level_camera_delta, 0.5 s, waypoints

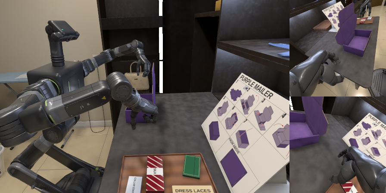R -18 369 610, -9 98 15, 88 1 47, 48, tips 15 4 124, 15 91 126, 6 44 74, -10 41 67, -21 39 59. L -37 338 1208, -23 94 -25, -74 0 67, 41, tips 15 -19 124, 23 -74 126, 6 -75 125, -10 -40 66, -22 -39 60. Base. Camera 484, -2 39 92, 100 4 0

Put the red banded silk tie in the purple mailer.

R521535399500543500473t501512499i500488499m500500498r500500497l500500498 L500500500500500500499t501500500m500501500r500500500l500501500 B500500500
